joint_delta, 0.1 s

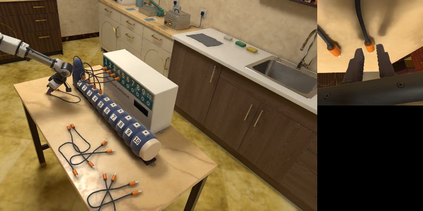R joints -68 99 118 101 -80 -93 -158, 619 300 835, -33 47 -82, -82 -57 0, 23. Torso joints 671. Base. Camera 281 -960 1687, 58 56 -59, 75 -64 13

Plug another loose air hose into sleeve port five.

R496494517495510516502500 B500500500
